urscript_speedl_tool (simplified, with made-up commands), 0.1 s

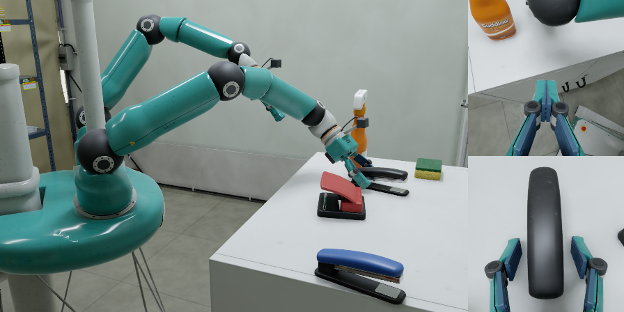R 343 400 1072, 58 67 -46, -62 0 -79, 63. L 126 268 1268, 49 73 -48, -70 0 -72, 0. Camera 421, -1 29 96, 100 2 0

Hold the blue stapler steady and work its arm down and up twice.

right: speedl(in_tool([0.097, 0.005, -0.116, 0.01, 0.01, -0.03]), a=5)
right: rq_move(89)
left: speedl(in_tool([0.000, 0.000, 0.000, 0.00, 0.00, 0.00]), a=5)
left: rq_move(255)
